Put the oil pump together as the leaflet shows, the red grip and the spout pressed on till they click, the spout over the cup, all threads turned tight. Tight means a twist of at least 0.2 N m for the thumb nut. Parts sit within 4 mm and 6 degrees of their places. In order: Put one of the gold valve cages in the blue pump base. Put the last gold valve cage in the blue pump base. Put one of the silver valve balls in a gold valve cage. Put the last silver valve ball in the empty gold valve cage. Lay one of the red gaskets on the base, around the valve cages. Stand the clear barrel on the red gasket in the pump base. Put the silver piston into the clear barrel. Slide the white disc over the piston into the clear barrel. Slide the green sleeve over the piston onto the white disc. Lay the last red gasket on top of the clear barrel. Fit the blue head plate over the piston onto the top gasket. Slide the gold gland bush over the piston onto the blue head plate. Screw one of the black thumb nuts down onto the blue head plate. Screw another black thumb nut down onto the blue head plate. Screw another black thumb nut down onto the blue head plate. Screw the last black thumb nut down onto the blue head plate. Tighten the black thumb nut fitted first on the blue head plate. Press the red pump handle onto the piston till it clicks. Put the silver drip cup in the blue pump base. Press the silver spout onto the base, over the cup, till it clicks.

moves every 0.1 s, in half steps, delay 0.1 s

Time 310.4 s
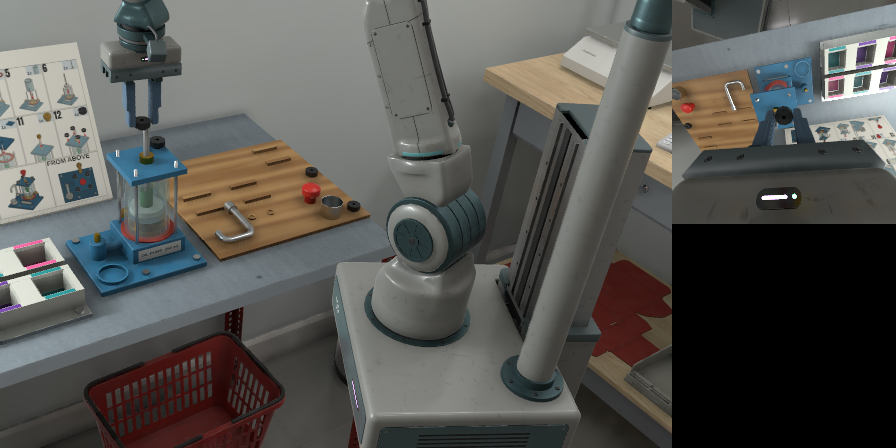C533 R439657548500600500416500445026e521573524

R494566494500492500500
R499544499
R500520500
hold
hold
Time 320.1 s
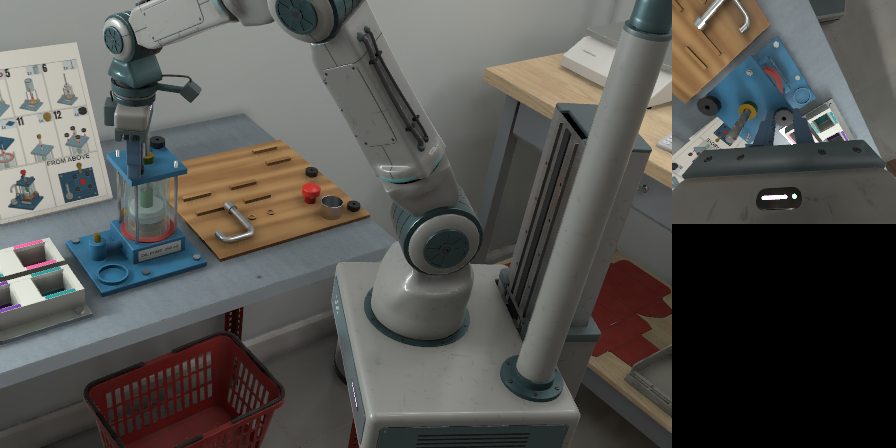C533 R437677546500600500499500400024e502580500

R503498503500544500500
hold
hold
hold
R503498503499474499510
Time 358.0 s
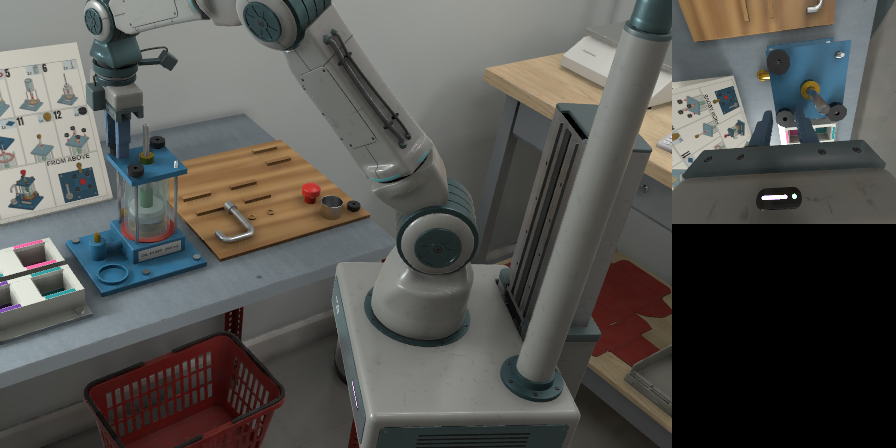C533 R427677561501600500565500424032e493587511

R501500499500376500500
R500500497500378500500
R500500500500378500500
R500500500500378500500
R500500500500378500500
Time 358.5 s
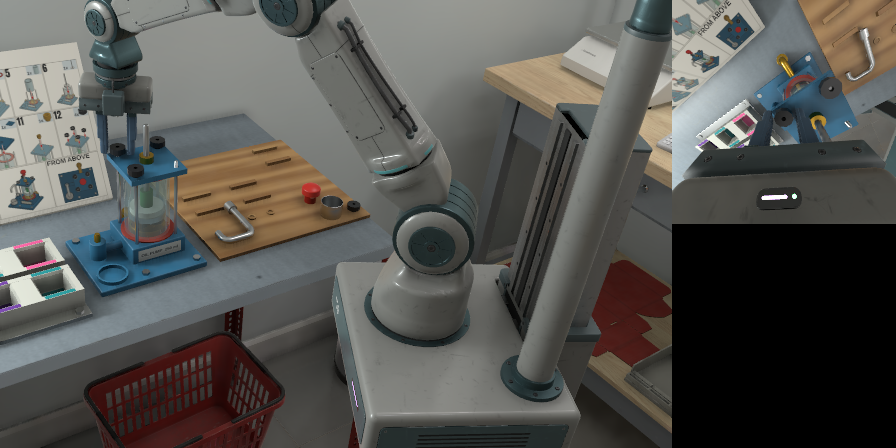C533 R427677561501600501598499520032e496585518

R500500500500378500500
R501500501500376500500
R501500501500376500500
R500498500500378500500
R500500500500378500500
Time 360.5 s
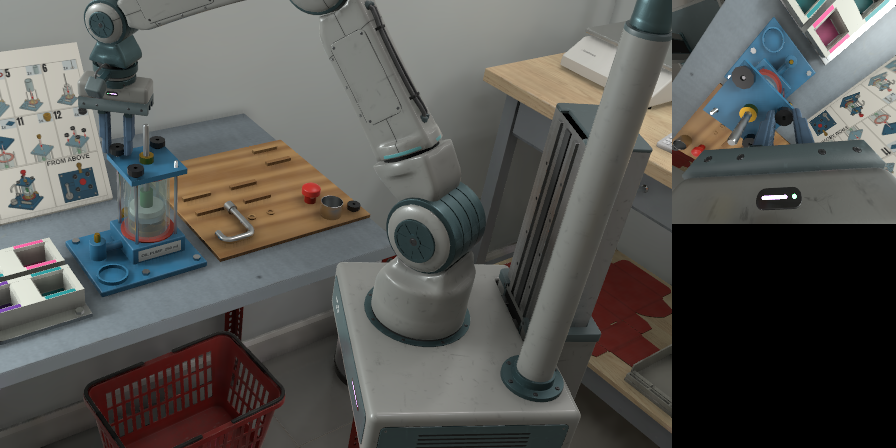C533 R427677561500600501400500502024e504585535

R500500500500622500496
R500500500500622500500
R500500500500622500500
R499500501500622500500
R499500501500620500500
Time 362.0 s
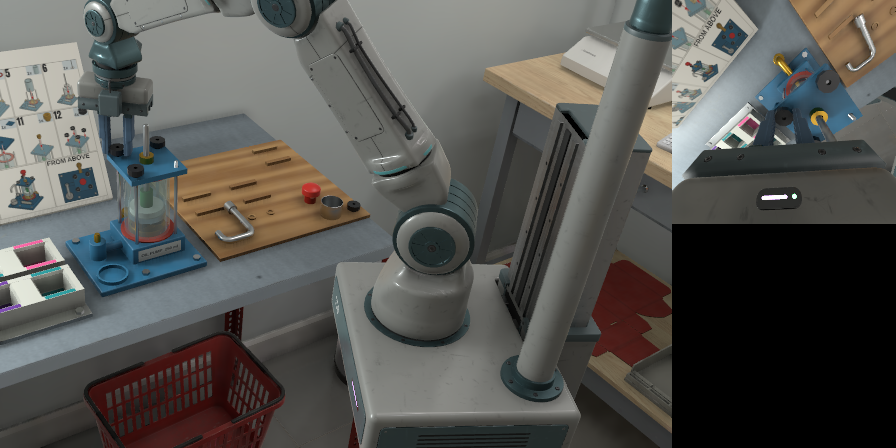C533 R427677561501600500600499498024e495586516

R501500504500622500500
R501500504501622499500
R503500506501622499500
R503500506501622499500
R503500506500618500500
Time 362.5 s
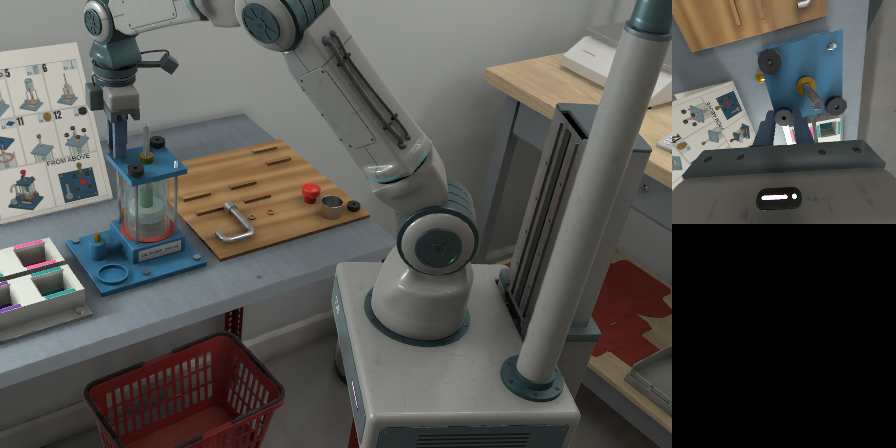C533 R427677561500600500538500407024e491588509

R503500506500600500500
R501500504501576499500
R503500503501544499500
hold
hold
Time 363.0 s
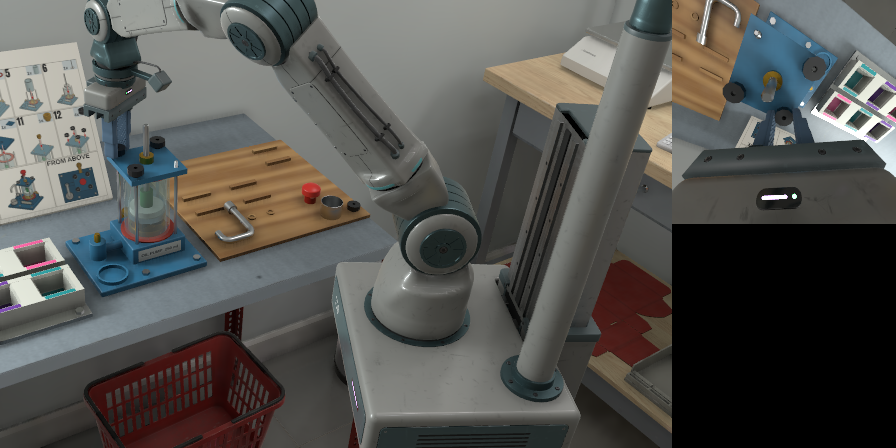C533 R427677561500600501466501406024e488590504

hold
R503500503500474500510
R503500503501444499508
R503500503501412499500
R499500499500392500500
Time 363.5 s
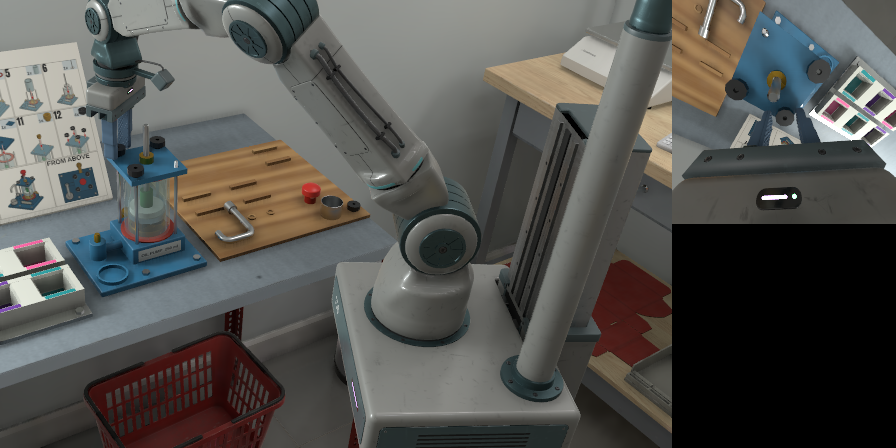C533 R427677561500600501478501402032e489590505

R499500499500382500500
R500500500500380500500
R500500500500378500500
R500498500500378500500
R500500500500378500500
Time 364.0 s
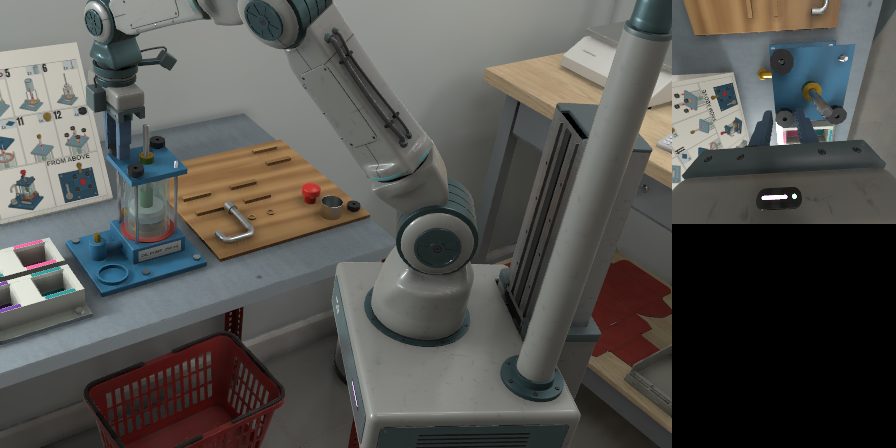C533 R427677561500600501570500428032e493587512

R501500499500380500500
R500500500500380500500
R500500500500380500500
R500500500501378499500
R500500500501378499500
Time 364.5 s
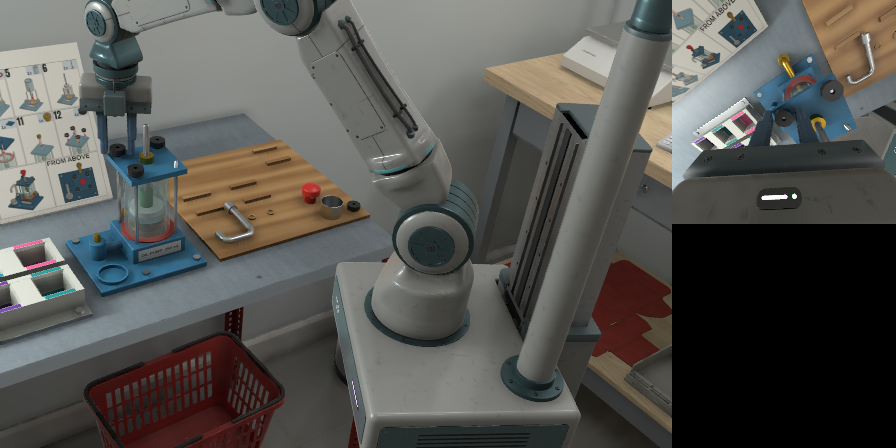C533 R427677561500600501599500514032e497585519

R500500500500378500500
R500500500500380500500
R501500501500380500500
R500498500500380500500
R501500501500380500500
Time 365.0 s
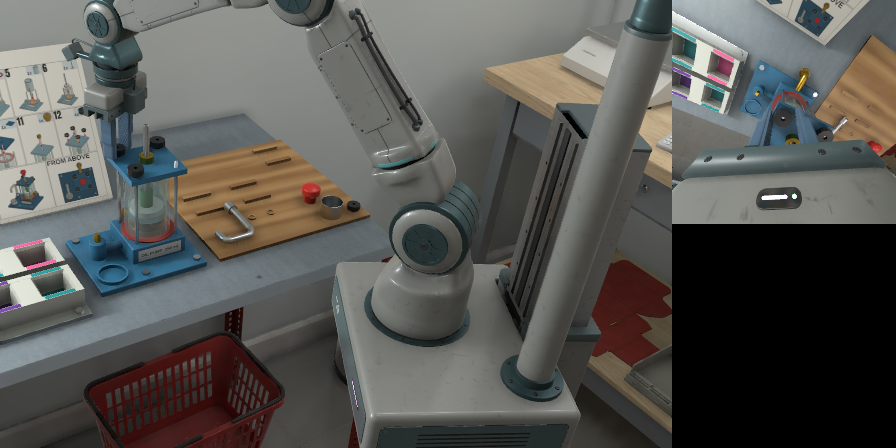C533 R427678561500600501527499596032e500584525

R500500500501378499500
R501500499501378499500
R499500499500378500500
R500500500499380499500
R500500500500380500500
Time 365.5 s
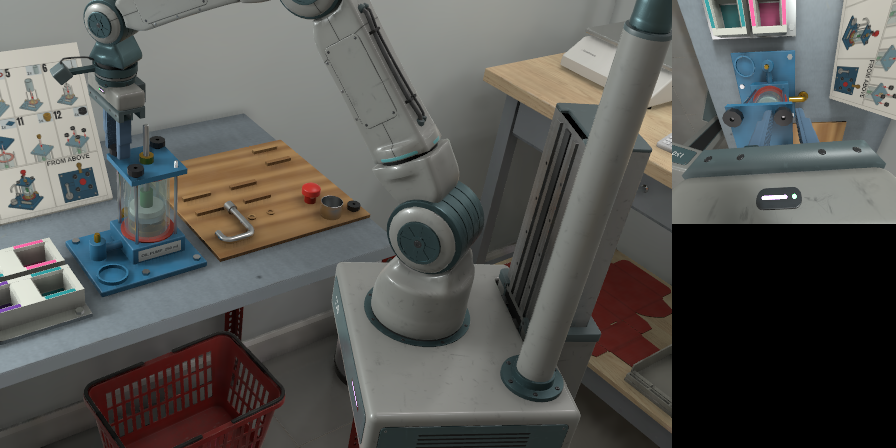C533 R427678561500600501430500571032e503584531

R500500497500378500500
R501500499500382500500
R500500500500400500500
R499500501500428500500
R500500500500482500500
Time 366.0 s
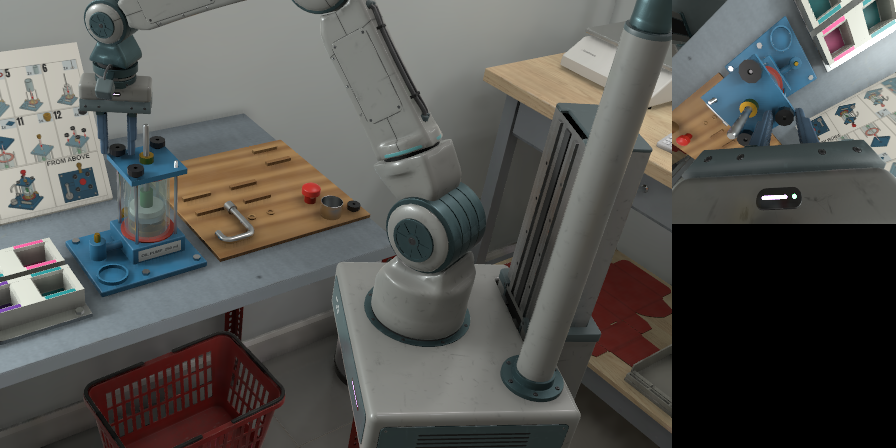C533 R427678561501600501402501479032e505586538

R500500500500536500488
R501500499500582500500
R501500499500608500500
R501500499500620500500
R500500500500622500494
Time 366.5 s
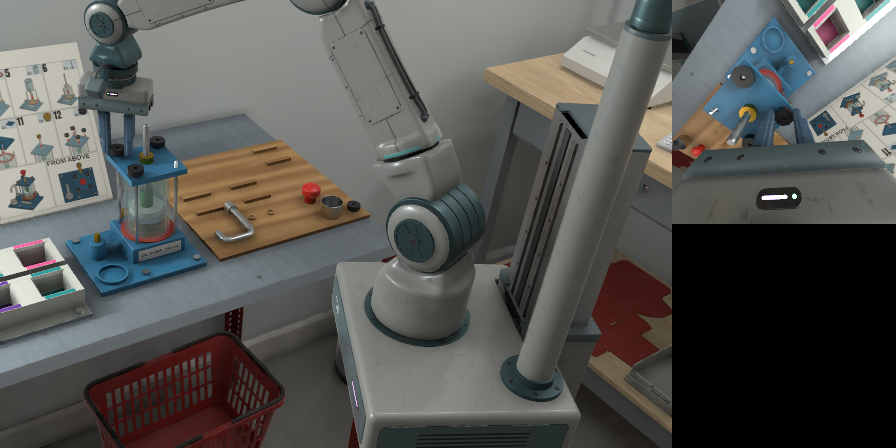C533 R427678561500600501400500502025e504585535

R500500500500620500500
R500500500500620500500
R500500500500622500500
R499500501500622500500
R499500501500622500500
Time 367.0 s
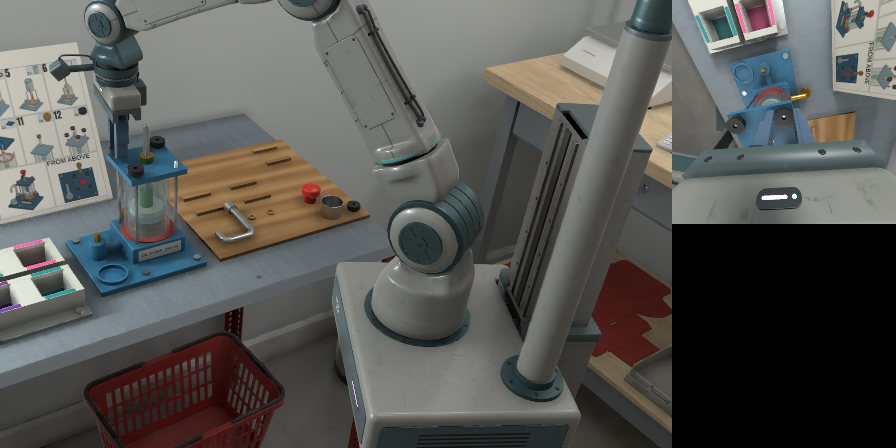C533 R427678561501600501461500592025e501584528

R499500501500622500500
R499500504500622500500
R499500504500620500500
R499500504501620501500
R499500504501622501500
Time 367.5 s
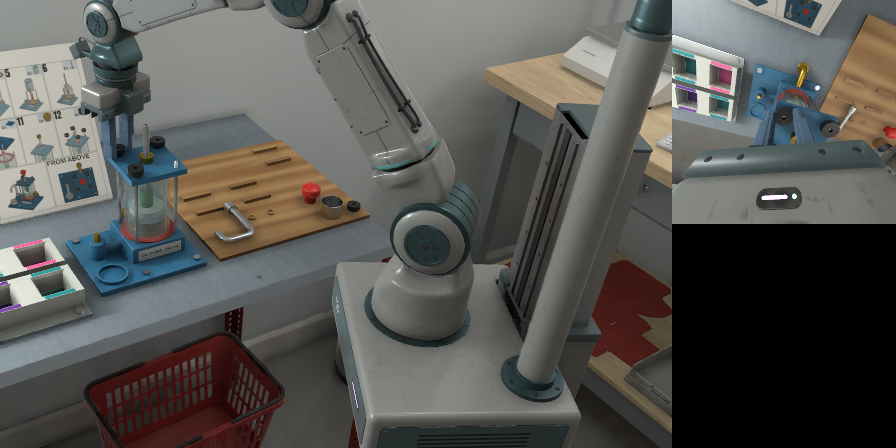C533 R427678561501600500561499579025e498585522

R499500504501622501500
R500500506500622500500
R500500506500622500500
R500500506500622500500
R500500506501622499500
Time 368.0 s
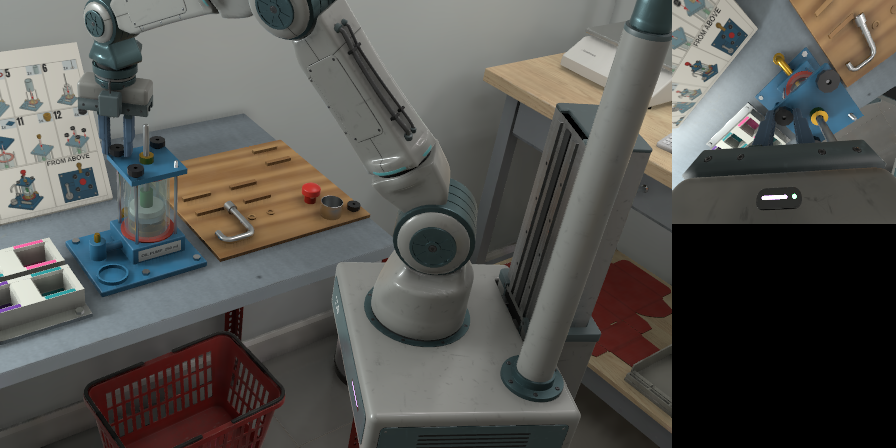C533 R427678561501600500599499487025e495586515

R501500507501622499500e488508477
R503500506501622499500
R503500506500622500500
R503500506500620500500
R503500506501618499500
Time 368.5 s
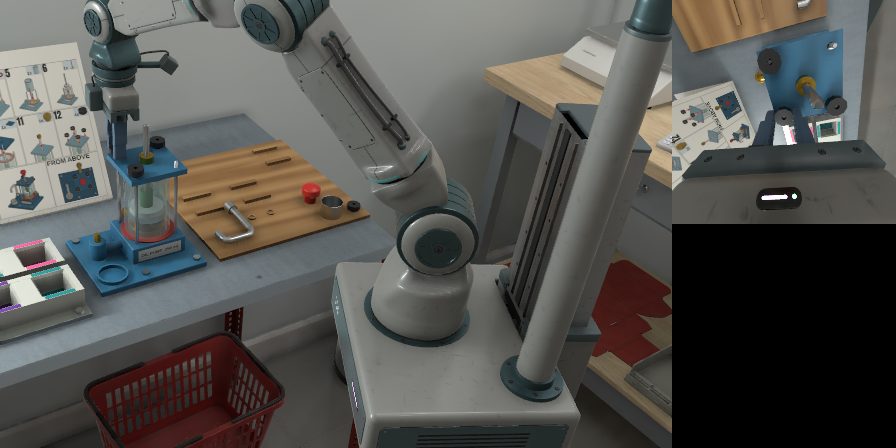C533 R427678561500600500538500407025e491588509

R504500504501600499500
R504500504501578499500
R503500503501544499500
hold
hold
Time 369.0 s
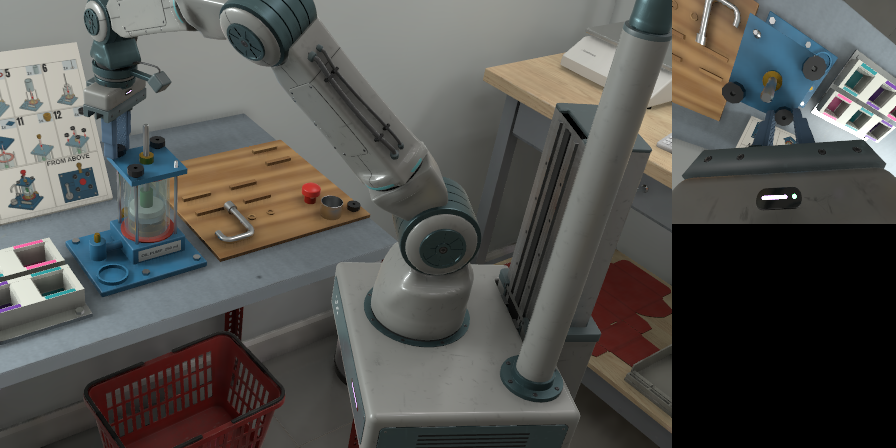C533 R427678561500600500463501407025e488591504

hold
R503500503500474500510
R503500503500444500507
R503500503501412499500
R500500500501390499500
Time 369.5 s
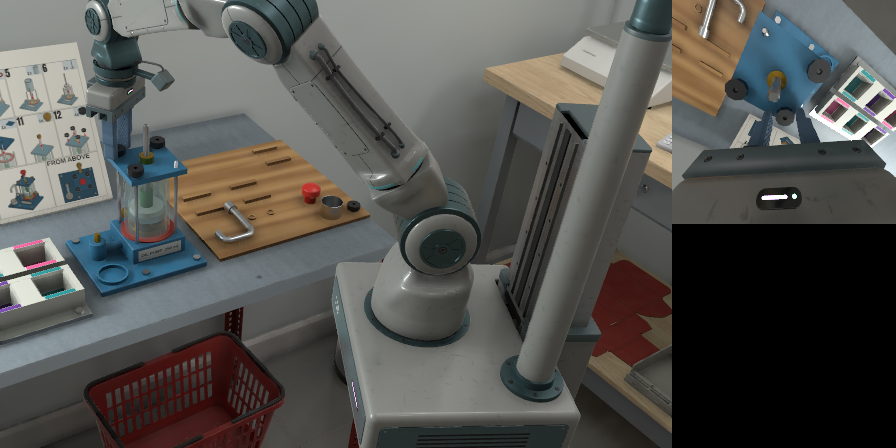C533 R427677561500600500479500402032e489590505

R499500499500380500500
R501500499500378500500
R501500499500376500500
R499498499500376500500
R500500500500378500500
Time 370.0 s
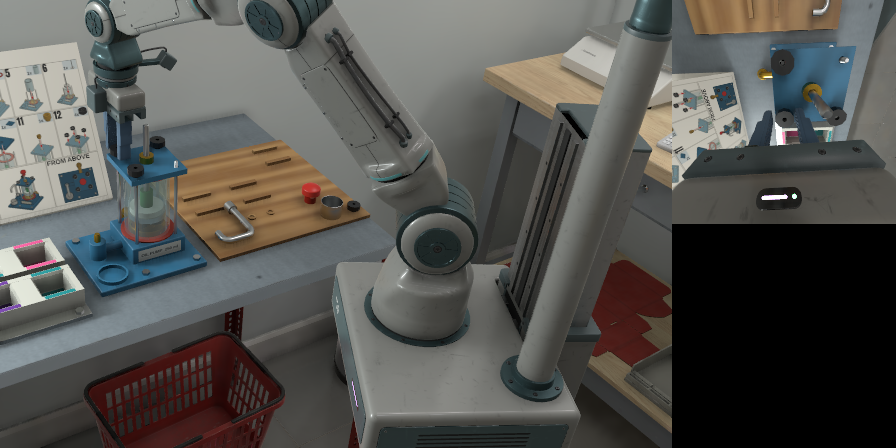C533 R427678561501600501571500430032e493587512

R500500500500378500500
R500500500500378500500
R500500500500376500500
R500500500500376500500
R500500500500378500500
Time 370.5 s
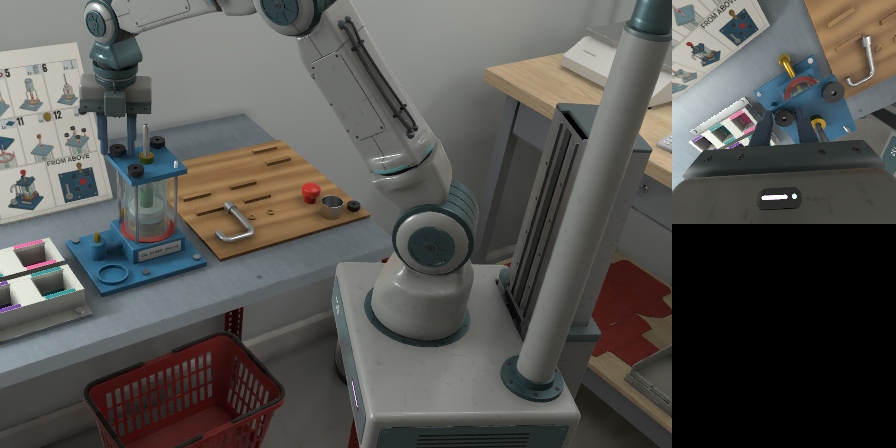C533 R427678561500600501596499528032e497585519

R500498500500378500500
R500500500501378499500
R501500501501378499500
R500500500500378500500
R500500500500376500500
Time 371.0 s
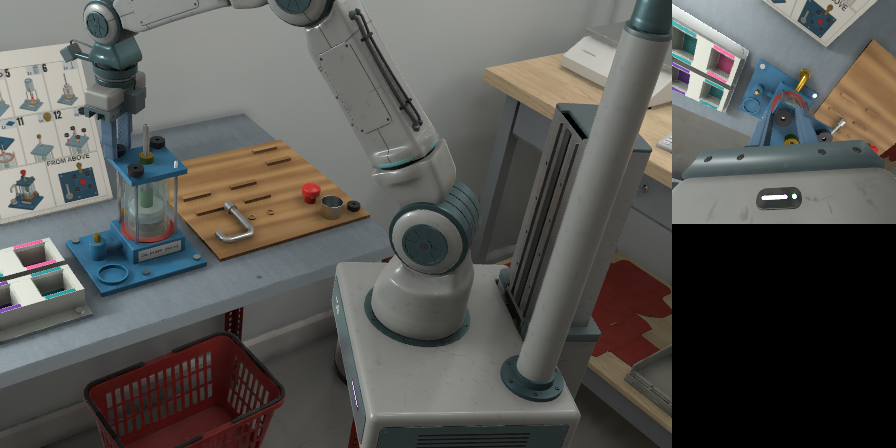C533 R427678561501600501533499595032e500585525

R500500500500376500500
R501500499500378500500
R501500499500378500500
R501500499500376500500
R499500499501380499500
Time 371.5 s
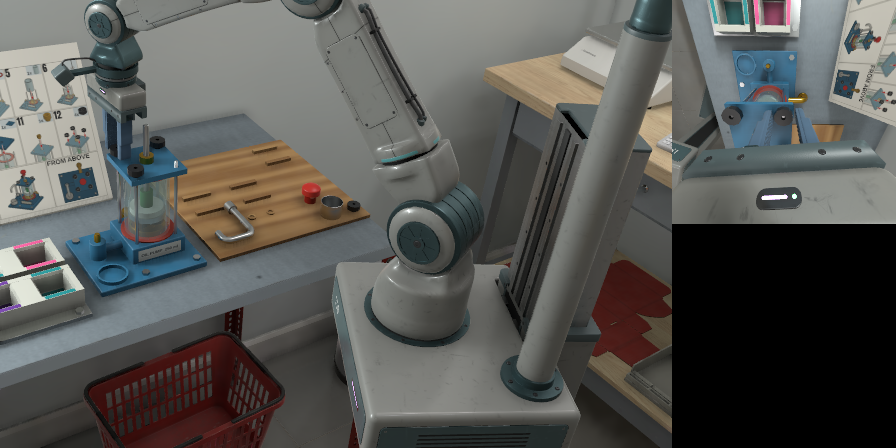C533 R427678561500600501426500567032e503585532

R499500499501398499500
R500500500500428500500
R500500500500482500500
R500500500500538500486
R499500499500586500500
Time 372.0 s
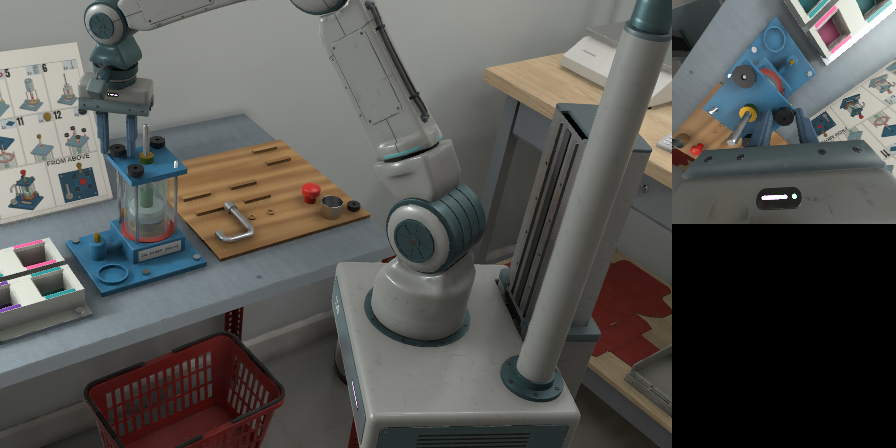C533 R427678561501600501400501502032e505585536

R500500500499612501500
R500500500499624501500
R500500500500626500500
R500500500500626500500
R499500501500626500500
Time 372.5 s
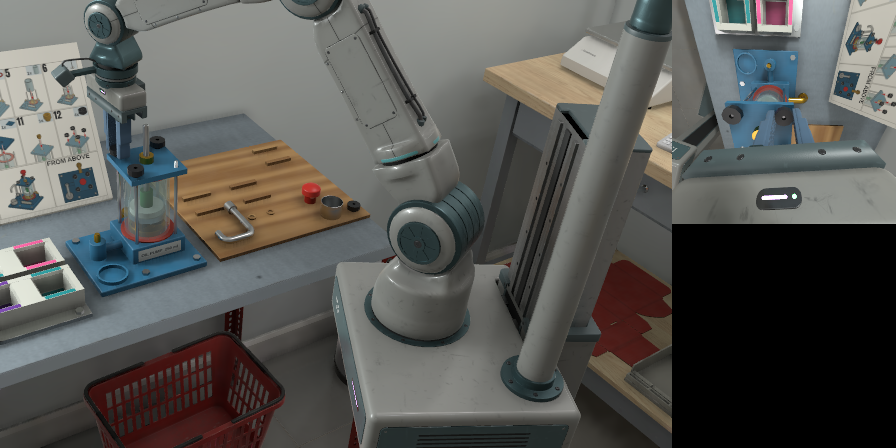C533 R427678561501600500440500580024e502585530

R499500501500628500500
R499500501500628500500
R499500501500626500500
R499500504500626500500
R499500504500626500500
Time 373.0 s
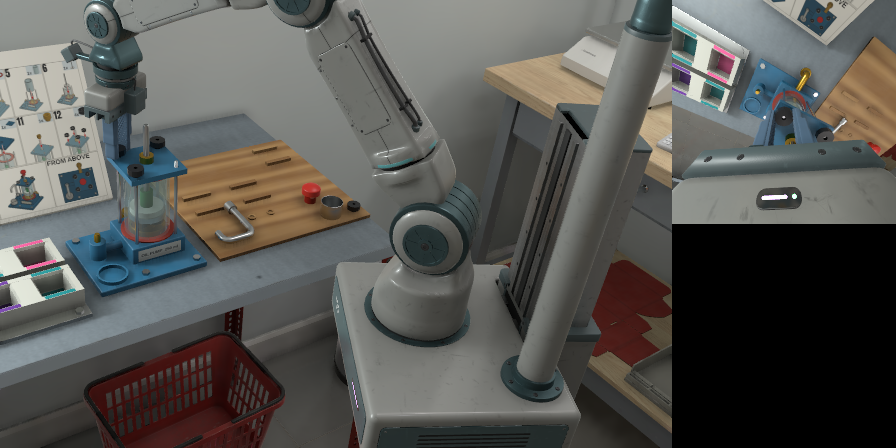C533 R427678561501600500544499590024e499585523

R499500504500628500500
R500500506500628500500
R500500506501624501500
R500500506501610501500
R501500504500594500500
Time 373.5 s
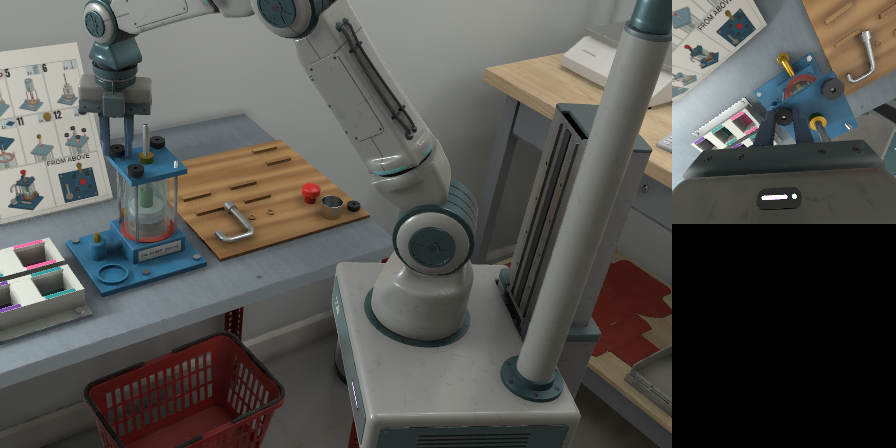C533 R427678561501600500600499503024e495586516

R501500504500580500500
R501500504500574500500
R501500504501572499500e493504490
R501500504501572499500
R501500504500572500500
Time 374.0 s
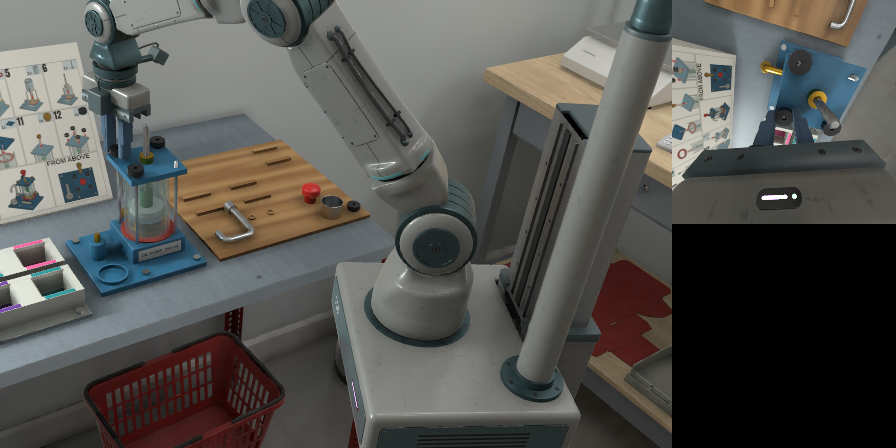C533 R427678561500600500578500438024e493587512

R501500504500568500500
R501500504500546500500
hold
hold
hold
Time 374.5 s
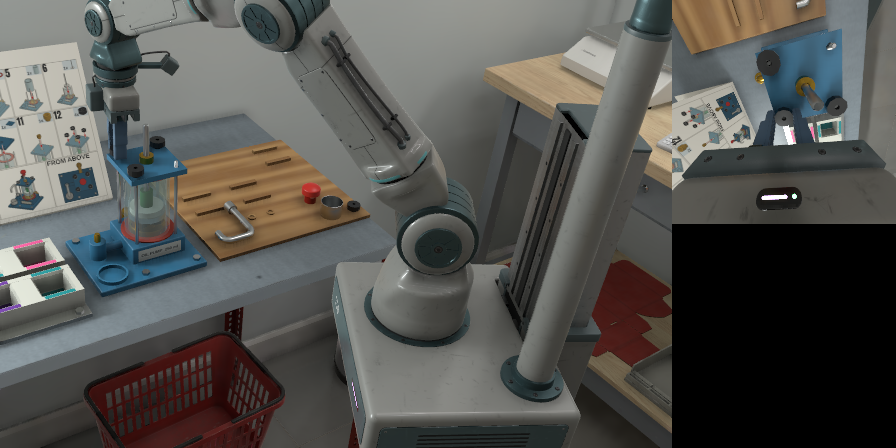C533 R427678561500600500546500411024e492588510

R500498503501504499510
R500498503501502499509
hold
hold
R501492499
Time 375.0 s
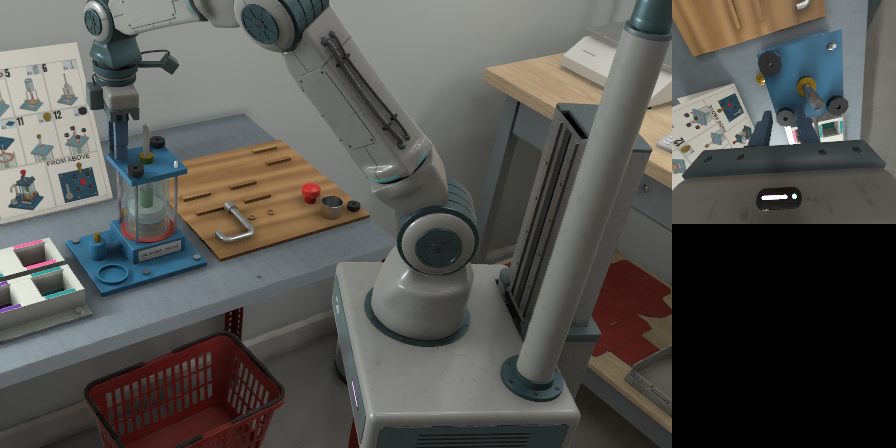C533 R427677561501600501545500411033e492588510

R501478499
R500448500
R500416500
R506402503500496500500
R518412507500488500500
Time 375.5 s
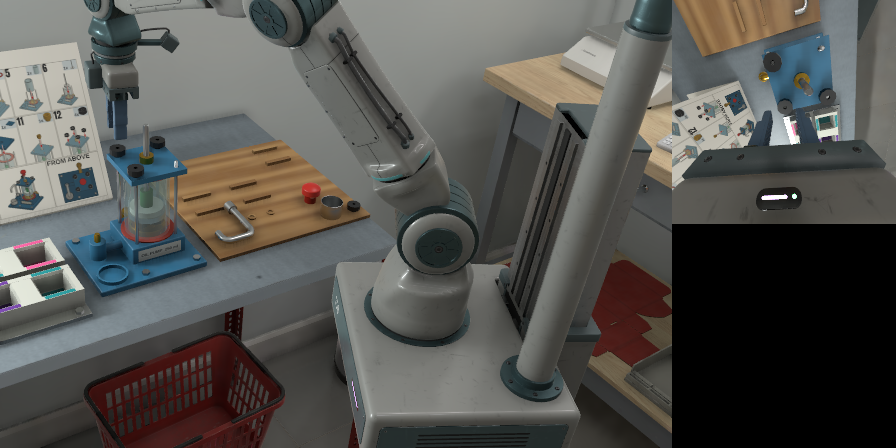C533 R427665561501600501545500411033e494586510

R538446515500476500500
R561486526500460500500
R578518532500450500504
R585536536500444500500
R587544537500442500500
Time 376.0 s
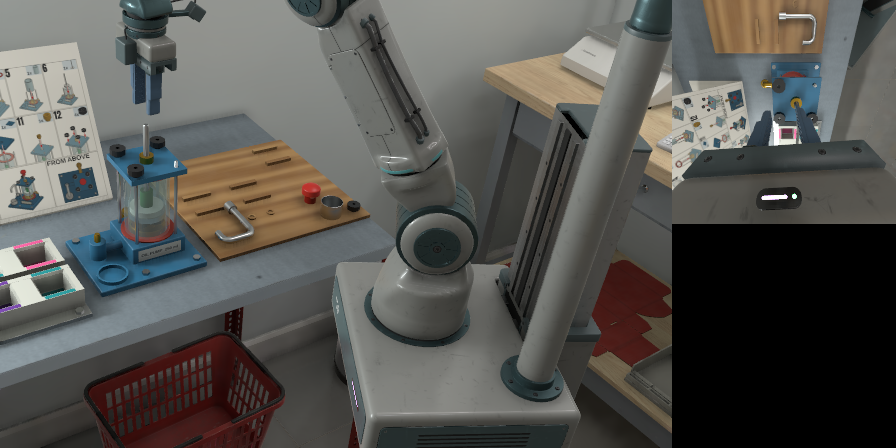C533 R440659566500600501569500428037e505579511

R587546537500442500500
R588546536500444500500
R588546536500444500500
R587546537501442499500
R585546536501442499500
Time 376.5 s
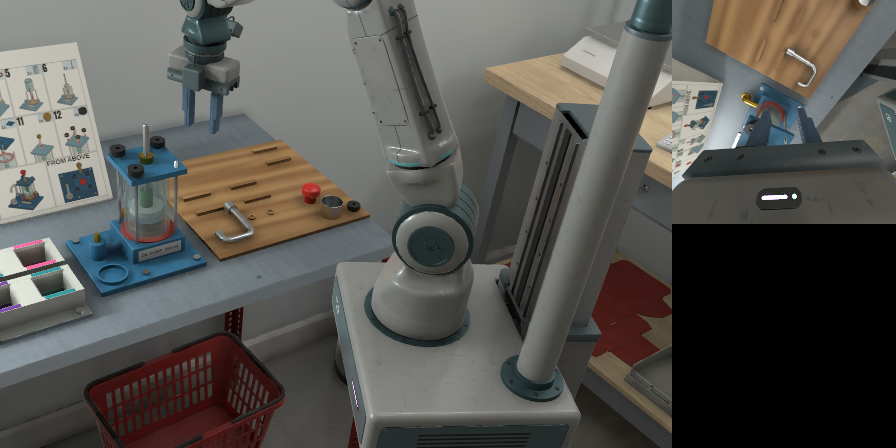C533 R462670576500600500595500470037e515574516

R587546534500442500500
R587546534500442500500
R587546537500442500500
R585546536501442499500
R587546534501442499500
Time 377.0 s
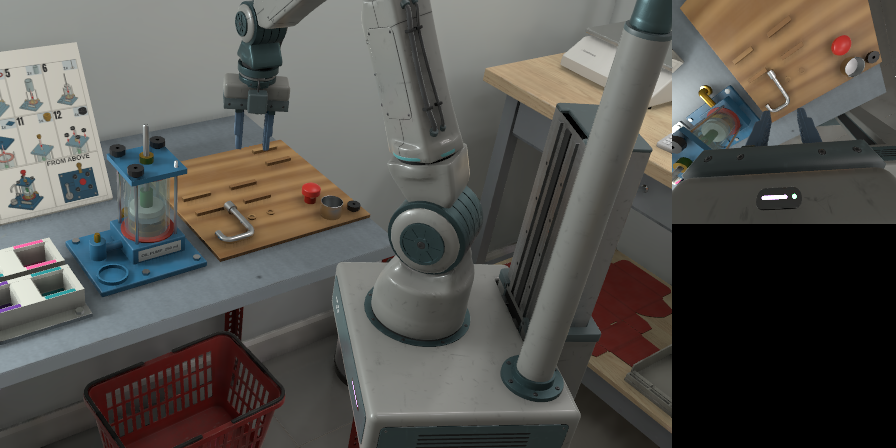C533 R482681583500600500599500515037e522572522

R587546534501442499500
R585546536500442500500
R585546536500442500500
R587546537501442499500
R588546536501442499500
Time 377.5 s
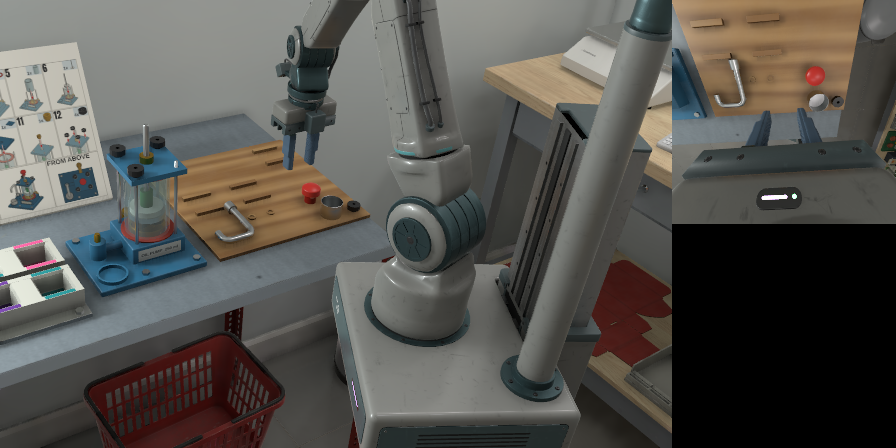C533 R506694593500600500577500564037e526573532

R588546536500442500500
R587546534499442499500
R580546533501446499500
R570544529501454499500
R554540522500468500500
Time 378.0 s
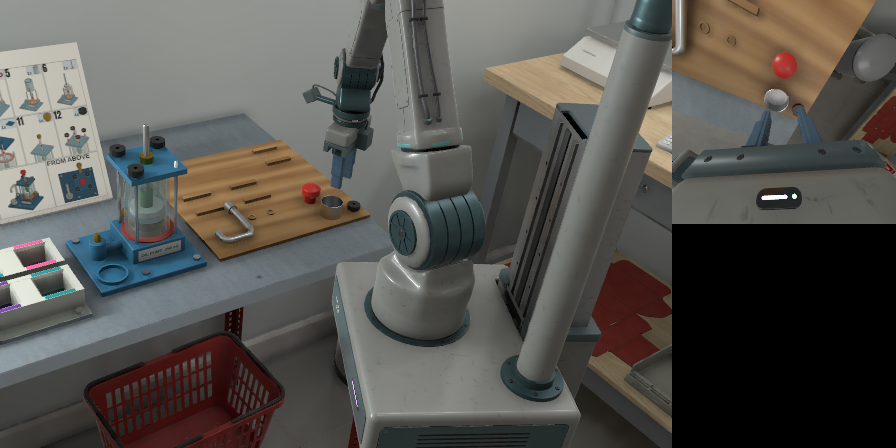C533 R525704601500600500542500591037e532577545

R536532515500482500500
R518522507
R507510501501498499500
hold
hold
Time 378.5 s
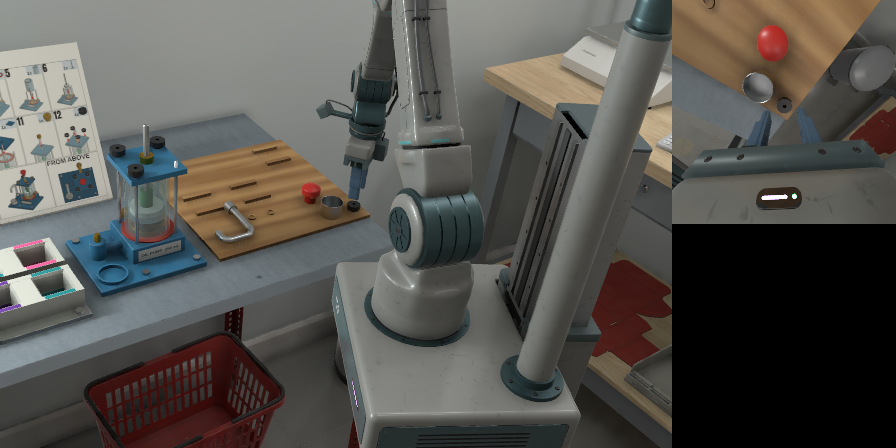C533 R533711604501600500527500596037e536581553

R500498500
hold
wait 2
R499510501
R499522501
R499534501
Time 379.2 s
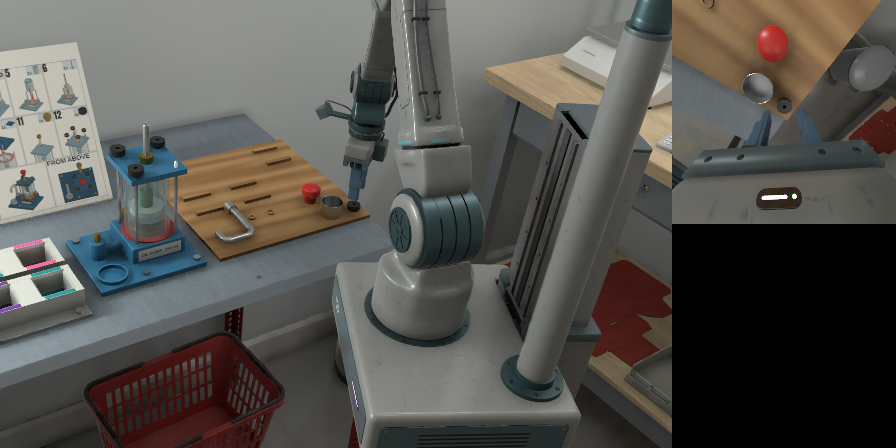C533 R533712604501600500527500596037e535581553

R499536501
R499530501
R501520501
R501510501
hold
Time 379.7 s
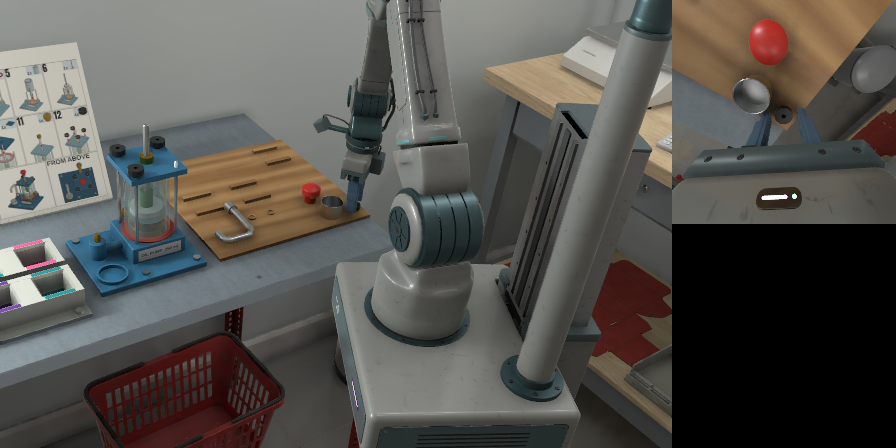C533 R533719605501600500527500596037e534585559

R499500499
R499500499500500500483
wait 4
R500500500500500500495
hold
hold
R500484500
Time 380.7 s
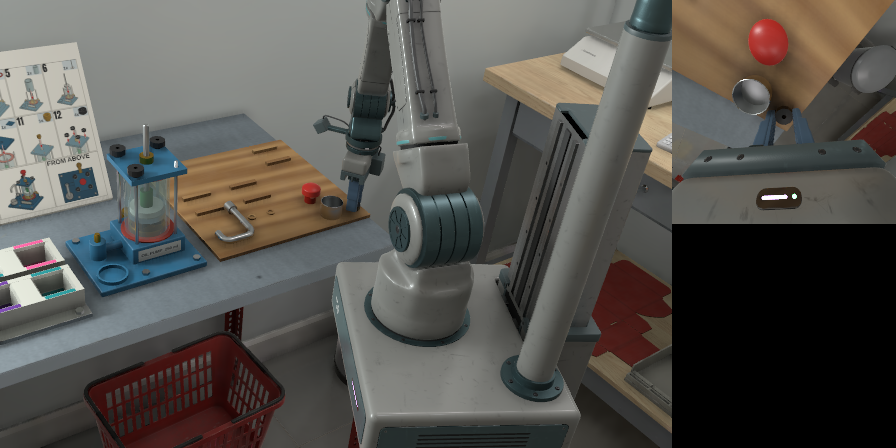C533 R533720605501600500527500596024e534585559

R499464499500498500500
R490446493500490500500
R474442483500478500500
R453444471500460500500
R434448461500444500500
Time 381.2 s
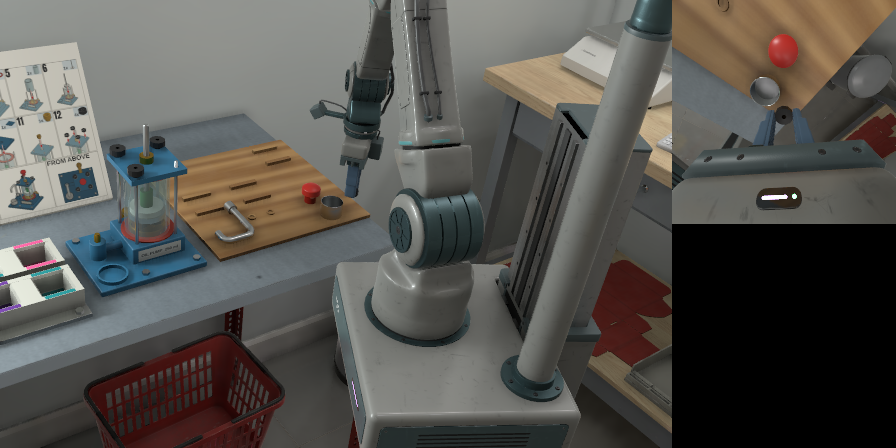C533 R530709603501600500517500599024e535580552

R426450456500436500500
R426452456500434500500
R426454456499434501500
R425454454499434501500
R423452456500434500500
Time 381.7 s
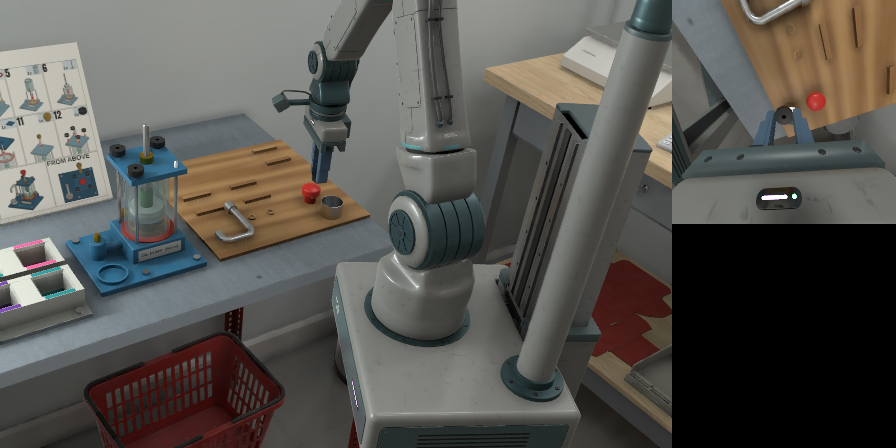C533 R513698593500600500468500595024e535573538

R425452454500436500500
R426454456500436500500
R426454456500436500500
R425454454500434500500
R425452454499434501500
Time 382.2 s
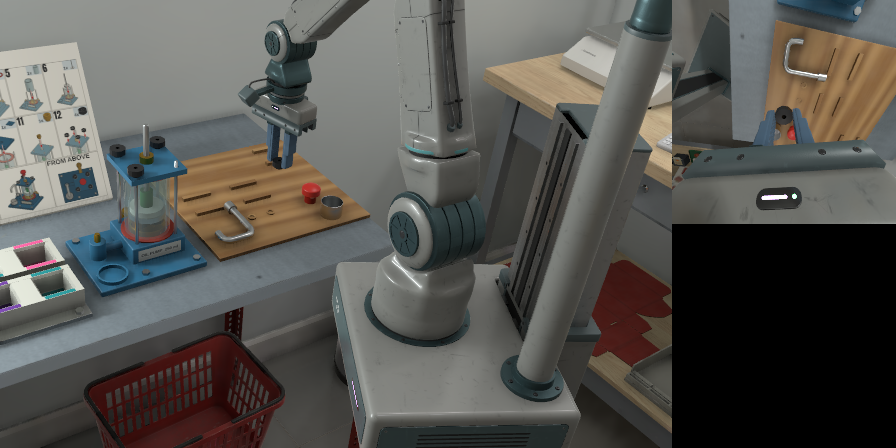C533 R493685581500600501418500558024e536570529

R425454454499434501500
R425452457500436500500
R425452454500436500500
R425452454500436500500
R426454456500434500500
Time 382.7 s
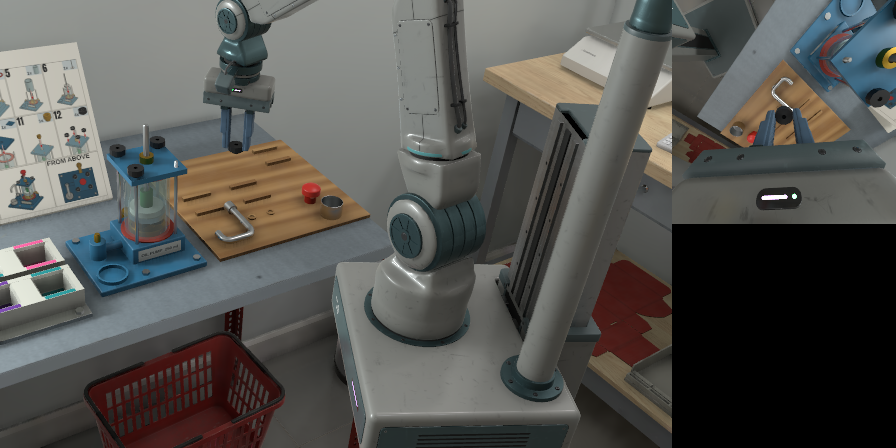C533 R474673569500600500400500504024e534569524

R426456456500436500500
R427456457499438501500
R433462460499442501500
R447486468500454500500
R462514476500466500500
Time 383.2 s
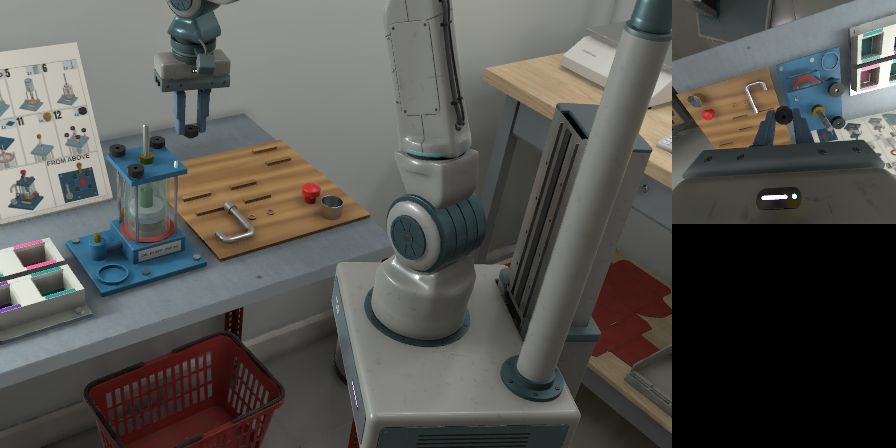C533 R456663559500600500412500452024e530570524

R480530489500482500500
R493532496
R499520499
hold
hold
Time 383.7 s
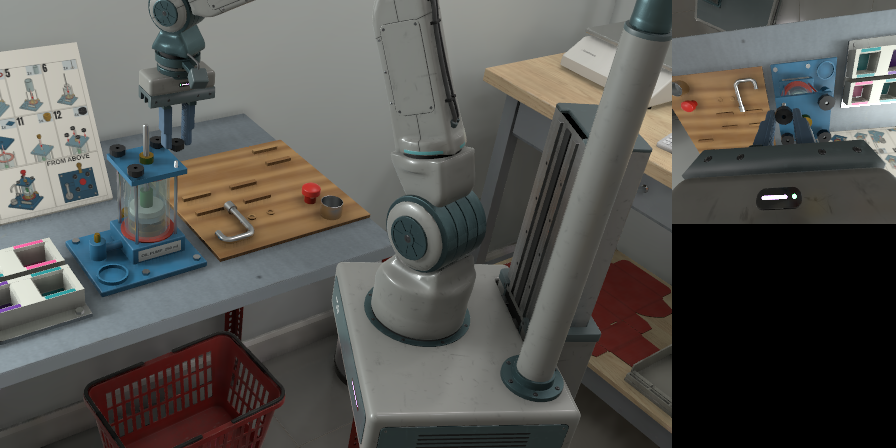C533 R452668557500600500418500443024e526572526

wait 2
R501512501
R501524501
R500530500
R500524500
R500520500
